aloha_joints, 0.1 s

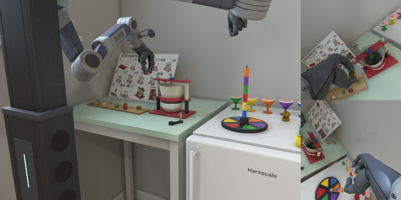R joints 67 78 -68 86 83 -74 -11, 544 -340 1204, 0 0 -100, 91 43 0, 21, tips 16 22 106, 17 72 108, 6 43 74, -10 40 66, -21 39 60. L joints -67 36 57 99 -32 -79 -1, 507 44 1060, 0 -1 -100, -100 1 0, 18, tips 15 -29 124, 23 -61 125, 7 -64 125, -10 -43 55, -22 -42 51. Torso joints 752. Base. Camera -564 -655 1218, 82 53 -23, 53 -85 -3
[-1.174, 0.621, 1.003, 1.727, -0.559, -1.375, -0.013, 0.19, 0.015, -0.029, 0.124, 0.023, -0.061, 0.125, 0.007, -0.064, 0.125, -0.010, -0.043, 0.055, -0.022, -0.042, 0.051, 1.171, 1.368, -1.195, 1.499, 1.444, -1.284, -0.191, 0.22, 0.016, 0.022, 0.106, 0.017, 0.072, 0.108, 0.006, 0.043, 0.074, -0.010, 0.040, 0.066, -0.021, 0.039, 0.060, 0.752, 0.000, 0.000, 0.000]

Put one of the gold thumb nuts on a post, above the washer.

[-1.166, 0.743, 0.931, 1.601, -0.675, -1.364, 0.065, 0.03, 0.015, -0.043, 0.120, 0.022, -0.055, 0.123, 0.006, -0.055, 0.121, -0.010, -0.043, 0.056, -0.021, -0.041, 0.051, 1.170, 1.369, -1.194, 1.499, 1.445, -1.285, -0.190, 0.23, 0.016, 0.022, 0.106, 0.017, 0.073, 0.108, 0.006, 0.044, 0.074, -0.010, 0.040, 0.066, -0.021, 0.039, 0.059, 0.752, 0.000, 0.000, 0.000]
